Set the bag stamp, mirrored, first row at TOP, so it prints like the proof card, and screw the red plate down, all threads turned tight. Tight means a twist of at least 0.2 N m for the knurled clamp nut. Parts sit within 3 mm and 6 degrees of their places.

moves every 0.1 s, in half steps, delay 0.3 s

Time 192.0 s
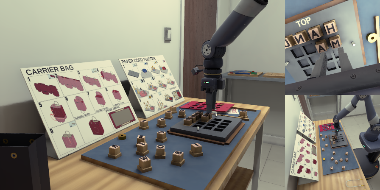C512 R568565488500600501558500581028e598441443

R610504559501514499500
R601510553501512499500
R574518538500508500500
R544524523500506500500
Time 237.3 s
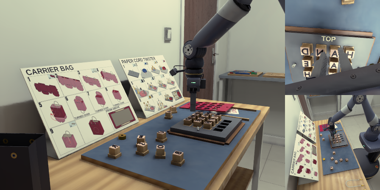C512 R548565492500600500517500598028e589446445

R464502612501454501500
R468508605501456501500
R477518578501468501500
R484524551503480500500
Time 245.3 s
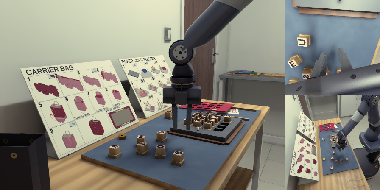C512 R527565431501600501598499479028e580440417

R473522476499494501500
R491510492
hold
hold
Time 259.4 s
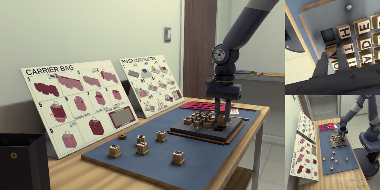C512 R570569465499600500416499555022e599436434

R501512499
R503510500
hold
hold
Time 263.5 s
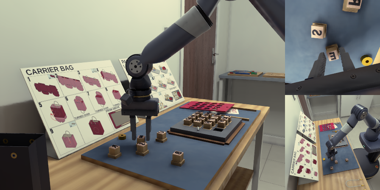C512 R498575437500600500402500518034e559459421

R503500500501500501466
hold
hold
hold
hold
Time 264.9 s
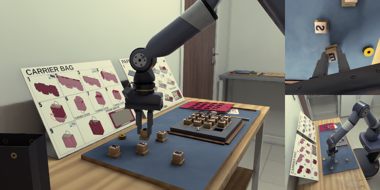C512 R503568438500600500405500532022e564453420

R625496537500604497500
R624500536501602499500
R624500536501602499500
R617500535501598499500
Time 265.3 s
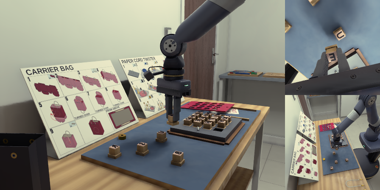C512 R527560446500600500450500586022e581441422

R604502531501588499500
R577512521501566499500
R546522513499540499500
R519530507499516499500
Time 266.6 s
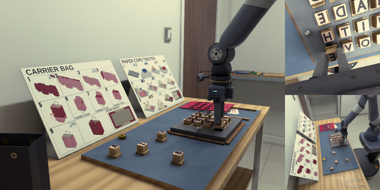C512 R565567457500600500555500583022e597435429

R501510499
R500510500
R501510501
R503510500
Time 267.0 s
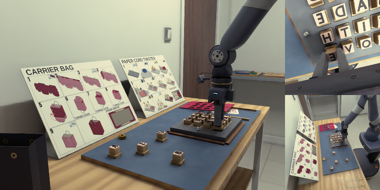C512 R565569457499600501556500583022e596436430

R501510499
hold
hold
hold
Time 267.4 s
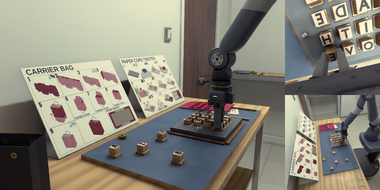C512 R565571457499600501556500583022e594437431

R503498500500500500510
R503498500500500500506
hold
hold
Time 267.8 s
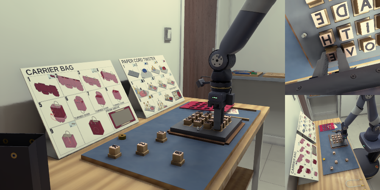C512 R565572457499600501556500583022e594437432

R500494500
R500480500
R501468501
R503466506
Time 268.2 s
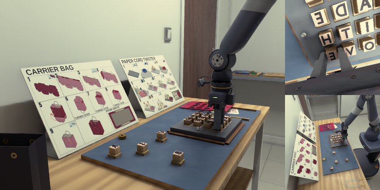C512 R565572457499600501556500583028e594437432

R503472523499500499500
R505486552
R509496583499500499500
R513500610497500497500
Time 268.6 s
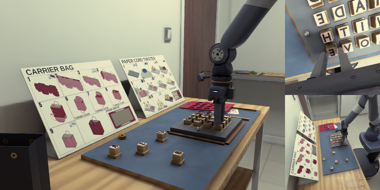C512 R565567457499600501556500583028e598435429

R515500623
R515500628
R515498628500500497500
R514498627
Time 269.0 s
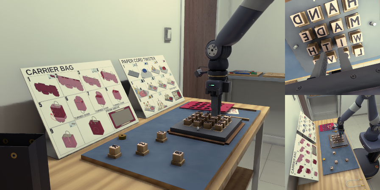C512 R567565475501600499556500583028e599438437

R514500627500500497500
R515500626
R515500626
R514500627500500497500
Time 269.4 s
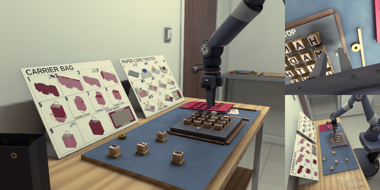C512 R570564503502600498556500583028e599446452

R514506624
R512524620
R510540607
R508542575
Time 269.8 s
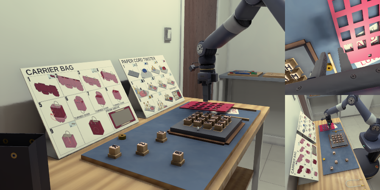C512 R573565531504600497556500583028e599461468

R504530542
R502512518
hold
hold
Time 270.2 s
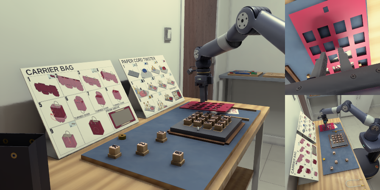C512 R575572554505600496556500583028e600483481

R499498499500498500500
hold
R500498497500500500500
R500498497
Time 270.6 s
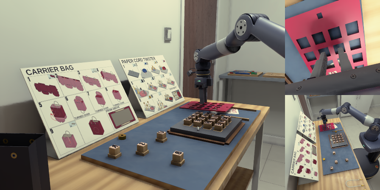C512 R576574556504600497556500583028e600486483

R500504497
R501510499501502501500
R501510499
R501508499
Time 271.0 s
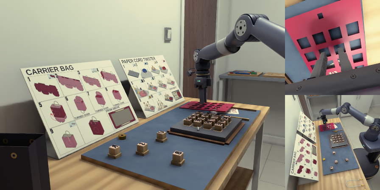C512 R575574556505600497555500583028e599487483

R500508497
R501508499
hold
R501502499
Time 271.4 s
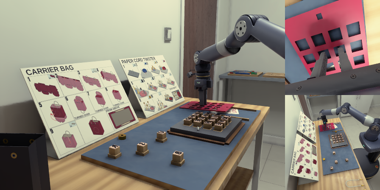C512 R575577556504600497556500583028e599487483

hold
hold
hold
R501498499500500500472
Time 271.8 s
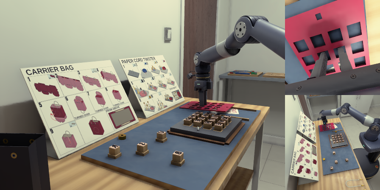C512 R575578556504600497556500583028e599488484

hold
hold
hold
hold
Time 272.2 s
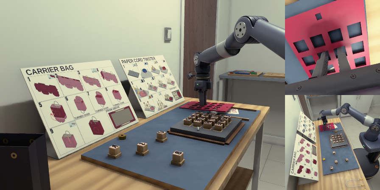C512 R575578556504600497556500583019e599488484

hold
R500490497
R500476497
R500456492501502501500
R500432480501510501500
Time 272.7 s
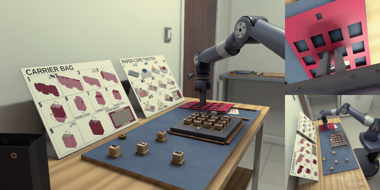C512 R575578556504600497556500583012e599489484

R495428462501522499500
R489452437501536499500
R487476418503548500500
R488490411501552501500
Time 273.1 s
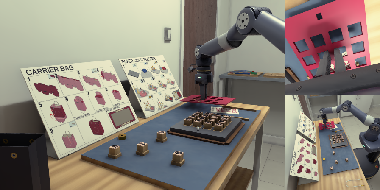C512 R575567554503600498561500579012e600481481

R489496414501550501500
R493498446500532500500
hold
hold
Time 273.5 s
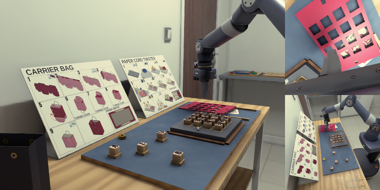C512 R572563536502600499585499553000e600464470

R503500514500490500528
R506506531500480500500
R511528558499464499500
R513548576499454499500
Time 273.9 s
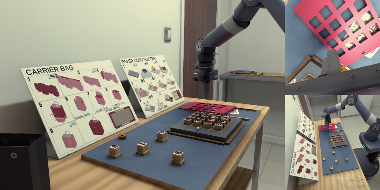C512 R572563532502600498589499546000e599459467

R511550566499460499500
R509536542500472500500
R503518520
hold
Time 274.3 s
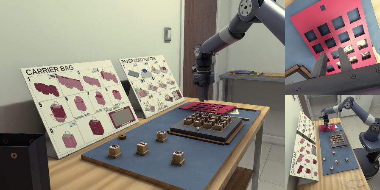C512 R574570546504600498573498569028e599471475

R500498497500500500500
R501498499
hold
hold
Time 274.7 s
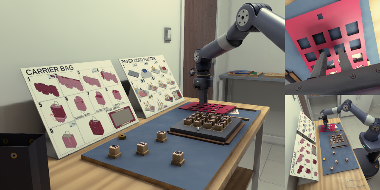C512 R574574550504600498566498575028e599478479

hold
R500502497
R500508497
R500510497
R500510497
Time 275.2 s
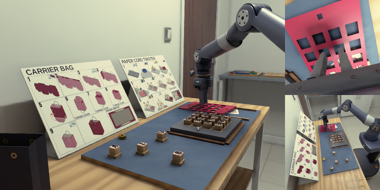C512 R574574550504600498566499575028e599479479

R501510499
R501508499
R501506499
R501504499
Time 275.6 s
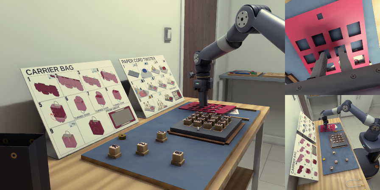C512 R574576549504600498566499575028e599480480

R501502499
hold
hold
R500498497500500500472
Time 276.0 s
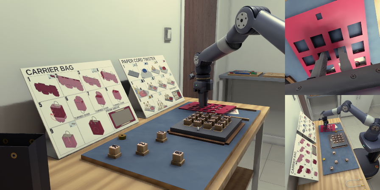C512 R574578550504600498566499575028e599481480

hold
hold
R501498499
hold
hold
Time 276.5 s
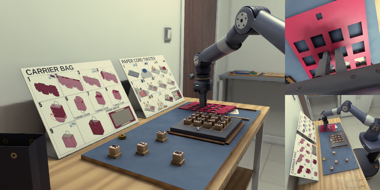C512 R574578549504600498566499575012e599481480

R501492499
R501478499
R500460497
R500438494501502501500
R500428486501508501500
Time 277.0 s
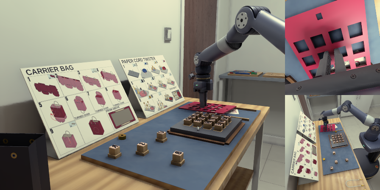C512 R574577549504600498566499575012e599481480

R496446463500520500500
R492472442500532500500
R489486425503544500500
R489494414503550500500
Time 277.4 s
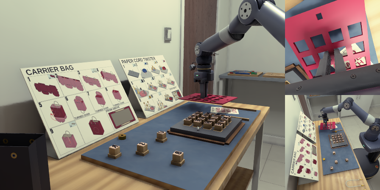C512 R574565547503600499570499571012e600473477

R487496410501552501500
R487498410501554501500
R487498410500554500500
R487498410500552500500
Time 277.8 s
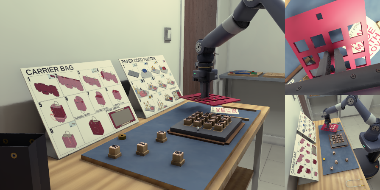C512 R571563531503600500590498544012e599460467

R487496410501552501500
R488498411501554501500
R488498411500554500500
R488498411499554501500
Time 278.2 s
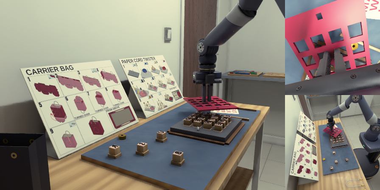C512 R568563511501600500600499505012e598450456

R489500417500550503500
R490506424500544500500
R492516445500532500500
R495520468500520500500
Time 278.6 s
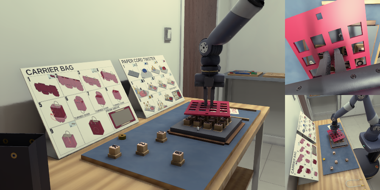C512 R565563492500600500593500464012e598442446

R500512486499510501500
hold
hold
hold
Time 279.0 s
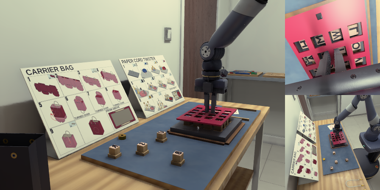C512 R564566481500600501584500445012e596440441

hold
R501502499
R500506500501500499500
R500506500
hold
R503502500
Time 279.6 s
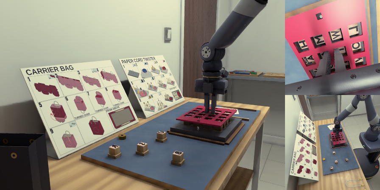C512 R564567481500600500583500445012e596441441

R503504500
R501504499
hold
hold
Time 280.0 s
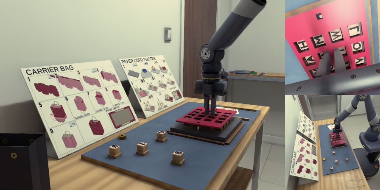C512 R564568481501600501583500445012e595441442

R500500500500500500510
R500500500500500500509
hold
hold
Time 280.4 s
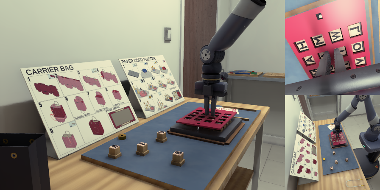C512 R564569481500600501583500445012e595442442

hold
R499490499500498500500
R494478497500494500500
R469478489500474500500
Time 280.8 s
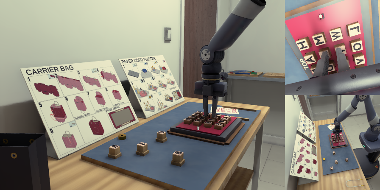C512 R564569481501600501583500445020e595442442

R437486479499450501500
R407494469499426501500
R388498461500408500500
R379498458500400500500
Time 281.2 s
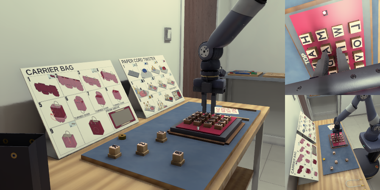C512 R562566481500600501586500449021e595440440

R375498457497398500500
R376500458497398500500
R379500458499400501500
R379500458500402503500
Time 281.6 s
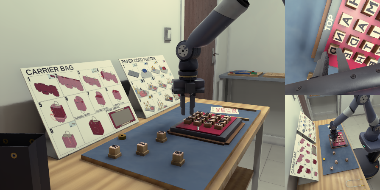C512 R541565473500600501600500506021e583445436

R376500458499398501500
R380514460499402501500
R388532461499406501500
R412540471499426501500
